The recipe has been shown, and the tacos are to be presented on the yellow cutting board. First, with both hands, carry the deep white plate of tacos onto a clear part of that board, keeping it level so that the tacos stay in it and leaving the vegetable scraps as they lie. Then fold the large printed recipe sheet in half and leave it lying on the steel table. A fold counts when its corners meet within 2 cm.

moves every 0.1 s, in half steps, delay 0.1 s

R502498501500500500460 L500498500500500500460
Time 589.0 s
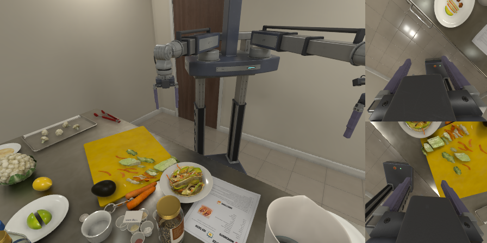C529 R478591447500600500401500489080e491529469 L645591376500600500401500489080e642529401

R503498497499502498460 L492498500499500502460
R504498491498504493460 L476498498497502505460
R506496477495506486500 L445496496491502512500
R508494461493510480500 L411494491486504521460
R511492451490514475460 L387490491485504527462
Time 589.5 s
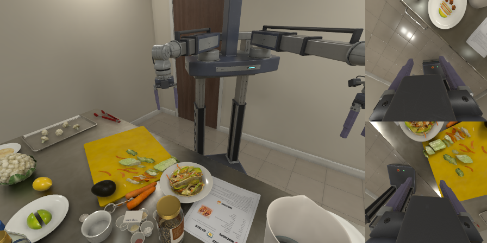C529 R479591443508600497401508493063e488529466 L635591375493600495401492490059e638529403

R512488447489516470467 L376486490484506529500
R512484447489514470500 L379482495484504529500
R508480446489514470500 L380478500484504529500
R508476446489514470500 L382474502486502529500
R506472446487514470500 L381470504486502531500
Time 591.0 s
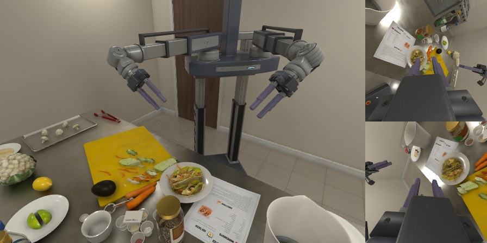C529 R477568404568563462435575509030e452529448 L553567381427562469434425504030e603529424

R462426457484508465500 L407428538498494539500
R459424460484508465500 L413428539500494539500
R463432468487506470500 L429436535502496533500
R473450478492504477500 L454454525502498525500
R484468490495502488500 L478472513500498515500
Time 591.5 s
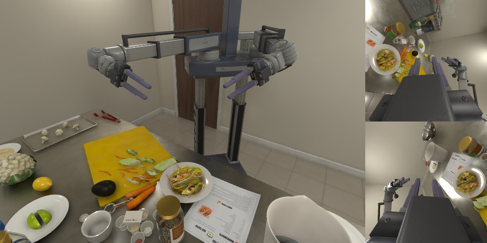C529 R467552395579537452458591503030e436529443 L532552390414537465460409501030e593529435

R497484497497500495500 L494486507
hold
hold
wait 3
R506496502
L506496502
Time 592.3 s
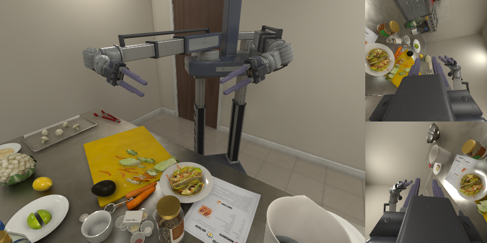C529 R465550394580534451462593501030e433529442 L530550391413534465464407501030e591529437

R506496502
hold
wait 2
L501500502
R504502501 L503504503
R504510501e501512502 L503510503e501512498
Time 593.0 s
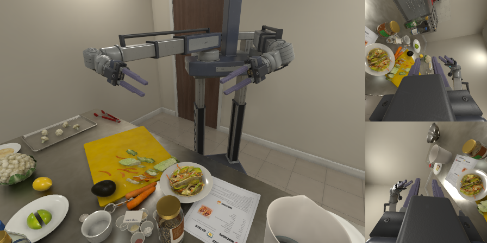C529 R466550394580533451462593501030e434529442 L530550391413534465463407501030e591529437

R502518501e499522502 L504518501e501522498
R502524501e499530502 L502526501e501530498
R501532502e499536502 L502534501e501536498
R503540503e501542502 L502540501e501542498
R503546503e502546501 L502546501e501546498
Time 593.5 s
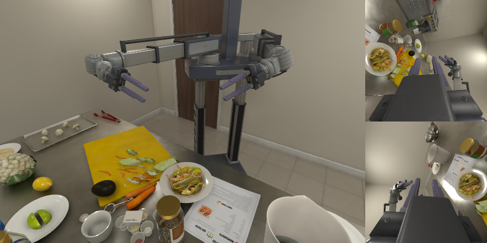C529 R466557394580534451462593501030e434536443 L530557391413534465463407501030e591536437

R502552501e502548501 L502552501e499548498
R502558501e502550499 L504560501e499550498
R502556501e502550499 L504558501e499550498
R504554501e502550501 L503554503e501550498
R504552501e502548501 L501552502e500548500
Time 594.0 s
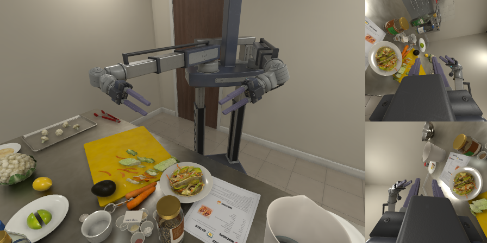C529 R466569394580535451461592502030e434546442 L530570391413535465462407501030e591546437

R504550501e502550501 L501550502e501550498
R502552501e502548501 L502552501e499548498
R502552501e500550500 L502552501e501550498
R501552502e499550502 L504552501e501550498
R501550502e501550502 L504552501e501550498
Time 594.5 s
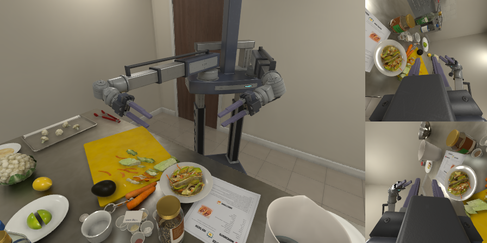C529 R466582394580535451461592502030e434558442 L530582391413535465462407501030e591558437

R501550502e501548502 L504552501e501548498
R504552501e502550501 L502554501e499550498
R504552501e502548501 L502554501e499548498
R502550501e502550501 L502550501e501550498
R502550501e500550500 L501550502e501550498
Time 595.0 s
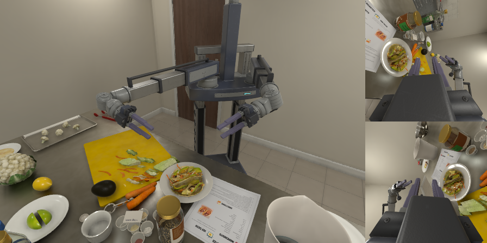C529 R466594394580535451461592502030e434571442 L530595391413536465462408500030e591571437

R502552501e500548500 L502552501e500548500
R504552501e502550501 L502554501e501550498
R502552501e502550501 L502554501e501550498
R502552501e501550502 L503552503e500550500
R501552502e501550502 L503552503e500550500
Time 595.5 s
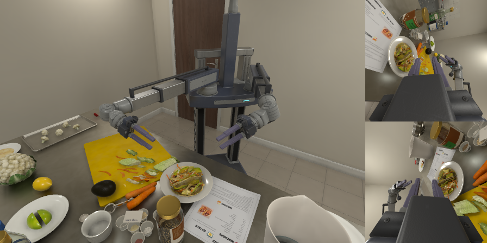C529 R466607394580535451461592502030e434583442 L530607391413535465462408501030e591583437

R501552502e501550502 L502552501e501550498
R502550501e501548502 L502550501e501548498
R502550501e502550501 L502550501e501550498
R504550501e502548501 L502550501e501548498
R503552503e501550502 L502552501e501550498
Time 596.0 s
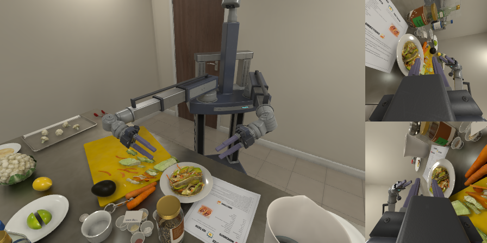C529 R466619394580535451461592502030e434596442 L530619391413535465462407501030e591596437

R502550501e502550501 L502552501e501550498
R502552501e500548500 L501554502e500548500
R502552501e502550501 L501554502e501550498
R502550501e501550502 L502552501e501550498
R502550501e502550501 L504552501e501550498
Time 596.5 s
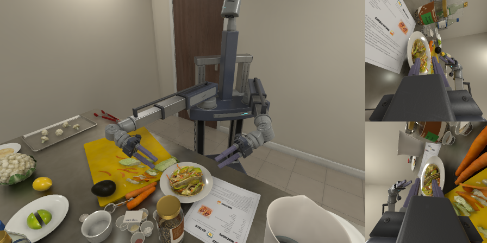C529 R466632394580535451461592502030e434608442 L530632391413535465462407501030e591608437

R502550501e501548502 L504550501e501548498
R501546502e499548502 L502546501e502548501
R501538502e499548504 L502538501e502548499
R502530501e499540502 L502530501e502540499
R502522501e499528502 L502522501e502528501
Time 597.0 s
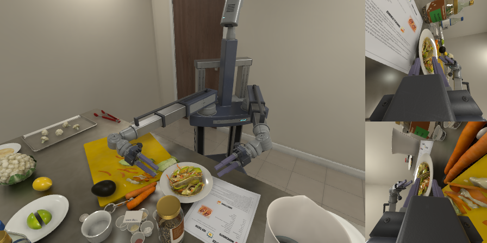C529 R466643394580534451462592501030e434621442 L530643391413534465463407501030e591621437

R502512501e502516501 L502514501e501516498
Re501508502 Le500508500
hold
L501498502
R504498501
hold
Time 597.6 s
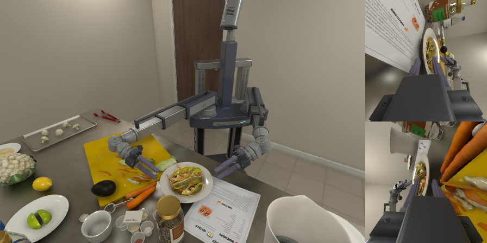C529 R466646394580534451462593501030e433625442 L530646391413534465463407501030e591625437

hold
R507500498499500502500 L496502499
R514506493499500504500 L489506495499500498500
R522512487500500508500 L480512491500500494500
R527514482499500510500 L474514487500500492500
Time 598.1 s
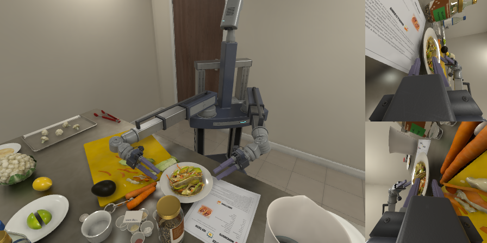C529 R468648392580535451460592501030e436625441 L528647390413536465462408501030e589625436

R530516481501500511500 L471516486501500490500
R531516483501500511500 L470516488501500490500
R524512488500502508500 L477512492500500492500
R517506492498502506500 L487508495500500494500
R509502496499500504500 L494502498
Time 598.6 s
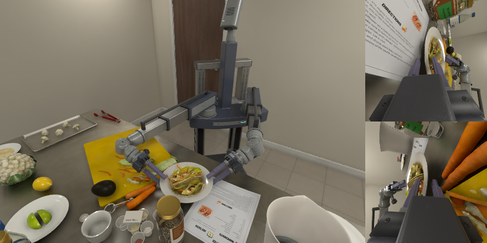C529 R474651389577541451453588501030e442625439 L522651387416541465455410501030e583625434

hold
hold
R502496501500500500470 L502498501500500500470
hold
hold
hold
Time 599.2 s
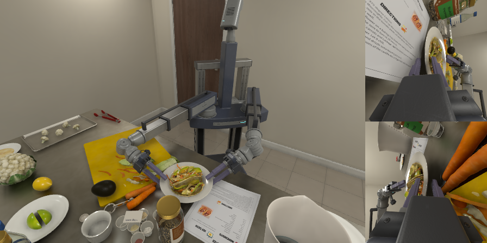C529 R474652388576542451452588501027e443625438 L521652387416542465454411501023e581625433

hold
hold
hold
L504500501
hold
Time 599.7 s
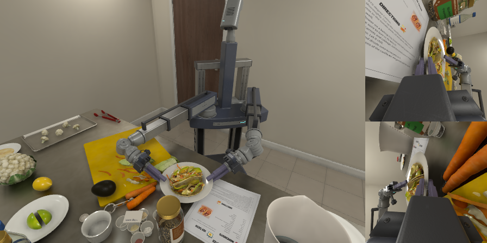C529 R475651388577541451453589501009e443625438 L521651387416541465455410501008e581625433

hold
R499496502 L504496501
R499484502e502482501 L503484503e500482500
R499466502e500466500 L503466503e500466500
R501450502e499454502 L503450503e502454501
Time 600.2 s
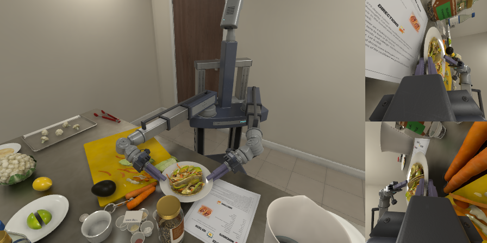C529 R475649388577541451454589501009e443624438 L521649387416541465456410501008e582624433

R501442502e499450502 L503442503e502450501
R501444502e499450502 L503444503e502450501
R499454502e500450500 L503452503e500450500
R499470502e502466501 L504470501e498466499
hold
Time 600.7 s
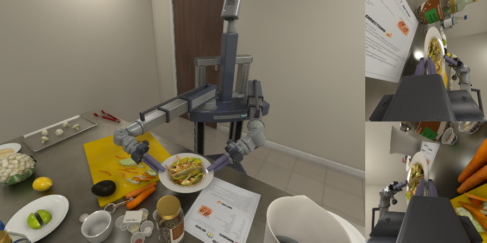C529 R475636388577541451454589501009e443610438 L521636387416541465456410501008e582610433

hold
hold
L505502503
hold
R499502504
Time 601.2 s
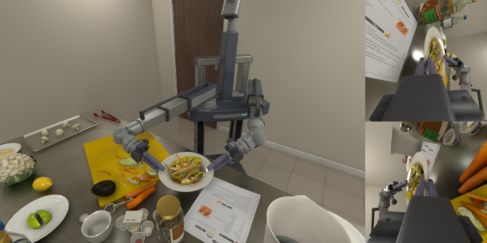C529 R475636388577541451454589501009e443610438 L521636387416541465456410501008e582610433

R494502509501502504500 L498502506499502498500
R487502519501504504500 L493502513499504498500
R476502535501508504500 L479502524499508498500
R464502552501510504500 L468502535499510498500
R448502571501514504500 L452502549499516498500
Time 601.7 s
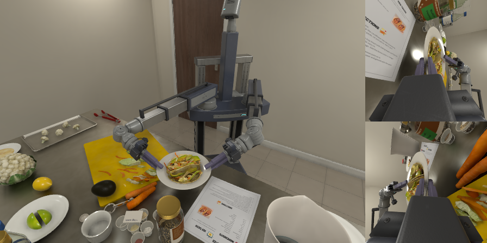C529 R471636392575541448454589503009e442610442 L518636390415541468456410502008e580610434

R438502587501518504500 L439502559499518498500
R433502598501520504500 L431502565499522498500
R432502600501522504500 L431502567499522498500
R432502600501520504500 L429502566499522498500
R433502598501520504500 L429502566499520498500
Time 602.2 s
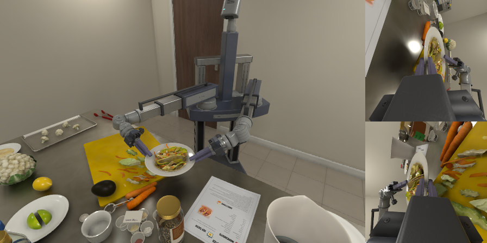C529 R456636414566541437455589510009e436610466 L501636404411541482457410509008e569610438

R433502596501520504500 L428502564499520498500
R433502596501520502500 L428502564499520498500
R433502598503522503500 L425502567499522498500
R432504600503522503500 L425502567499522498500
R434504601503522505500 L422502569497522497500
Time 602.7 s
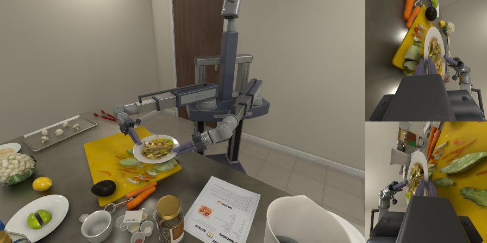C529 R440636437554541426458589518009e429610492 L483636419409541498459410517008e554610442

R435502599501520504500 L423502567497520497500
R435502599501522504500 L422500569497522497500
R435502599503522503500 L420500568499522498500
R435504599503522503500 L420502570499522498500
R435504599503522503500 L420502570498522499500
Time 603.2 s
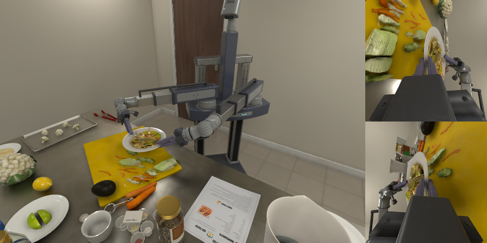C529 R423636461540541418461589525009e424610517 L462636436410541514463410524008e536610447

R436504601503522503500 L417502571496522499500
R436504601503522503500 L415502573496522499500
R436504601503522503500 L415502573498522499500
R437504599503522503500 L415502571498522499500
R447504585503520503500 L426502561498520499500
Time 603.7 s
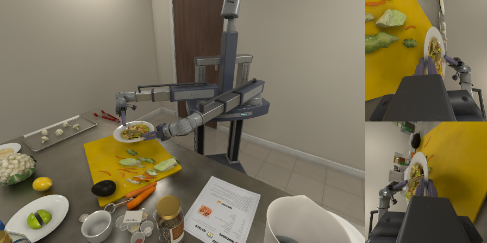C529 R407636485524541412467589532009e418610540 L441636454414542530467411530008e515610452

R458502567503516503500 L442500549498516499500
R471502546503510503500 L460500533498510499500
R482502530503506503500 L478500521498506499500
L491502510
hold
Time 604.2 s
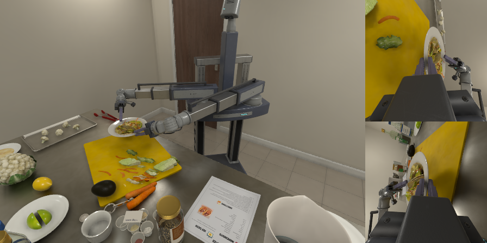C529 R399636499515541410470589535009e415610555 L429636464418541539471410533008e500610456

R502502501
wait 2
R502508501e501506498 L502506499e498506499
R502520501e501520498 L502518499e498520499
R502538501e501534498 L502536499e498534501
R502552501e501546498 L502550499e498546501
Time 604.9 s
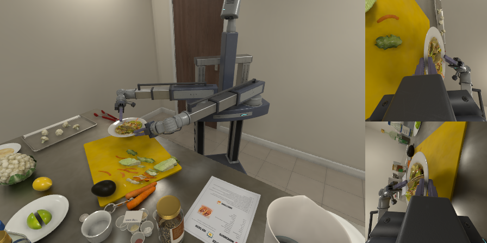C529 R399637499515541410470589535009e415611555 L429637464418541539471410533008e500611456

R502558501e501550496 L502556499e498550501
R502552501e501550498 L504552499e498550501
R502538501e500538500 L504536499e500538500
R502518501503500503500e501520498 L504518499496500499500e499520502
Re501504498 Le498504499
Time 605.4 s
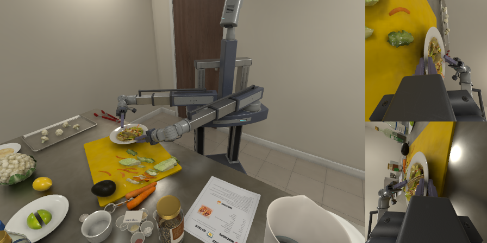C529 R399649499515541410470588535009e415622554 L429649464418541539471410533008e500622456

hold
hold
R502504501502500501521 L502504499498500499522
hold
hold
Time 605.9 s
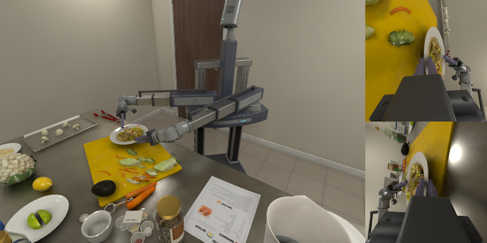C529 R399649499515541410470589535009e415623555 L429649464418541539471410533008e500623456

hold
hold
hold
hold
hold
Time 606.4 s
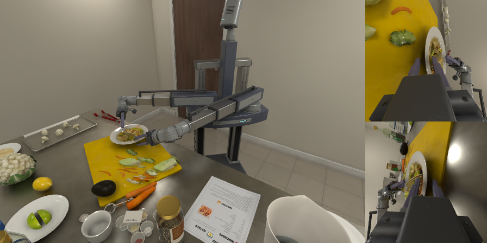C529 R399650499515542410469588536030e415623554 L429649464418542539471411534030e500623456

hold
R501494504 L507494498
R501490513497500497500 L514490493503500503500
R498482524493500494500 L526482488505500505500
R497478534491500494500 L533478484508500508500
R495476536491500494500 L535476484509500506500
R499480529493500494500 L528482487507500506500
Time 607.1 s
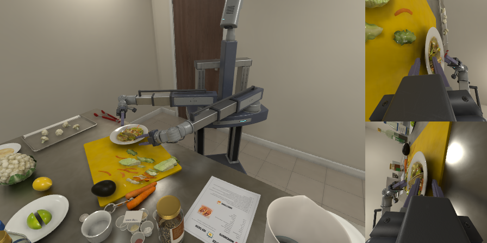C529 R398647503516538409472590533030e413623559 L433647462417538540473409532030e504623454

R500486516 L519488492
hold
hold
hold
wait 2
L501496498
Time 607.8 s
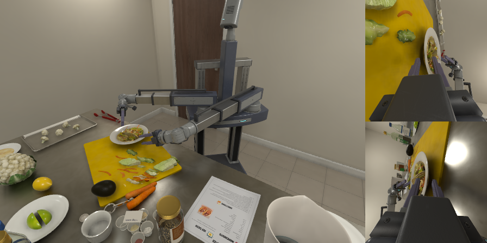C529 R398645507517535408475592530030e412623563 L437645460416535541476407529030e508623452

hold
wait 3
R502486501e500490500 L501488498e497490497
R502474501e500478500 L501474498e497478497
R502458501e500462500 L502458499e497462497
R502446499e500456500 L504448501e499456498
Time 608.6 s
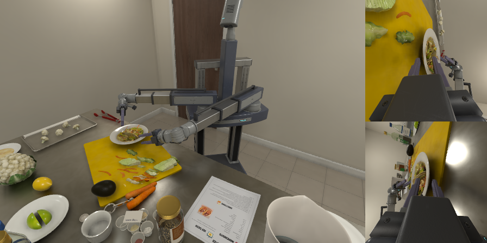C529 R398643507517535408475592530030e412621563 L436643460416535541476407529030e508621452

R501434498e499450502 L502436501e501450498
R502432499e499450502 L502434499e501450496
R502436501e499450502 L501436498e499450496
R502442499e500450500 L502442499e499450498
R502442499504500501500e500450500 L502444501e499450498
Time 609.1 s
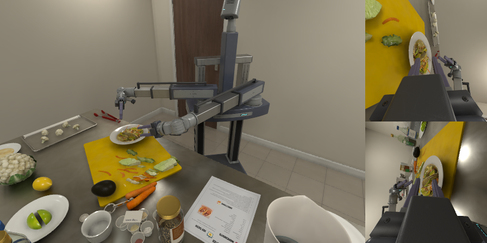C529 R398630507517533407475592529030e412609563 L436630460415533541477407528030e508609451

R502442499e500450500 L502442499e499450498
R502442501e499452502 L502444499e499452498
R502440501e499452502 L502442499e499452498
R502442499e500452500 L502444501e499452498
R502446499e500450500 L502446501e496450499
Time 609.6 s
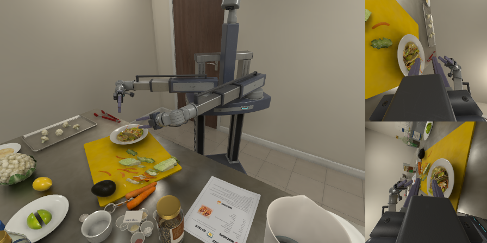C529 R398618507517533407475592529030e412596563 L437618460415534541477407528030e508596451

R502456499e499452498 L502456499e494452498
R502470499e499468498 L502470499e496468499
hold
hold
hold
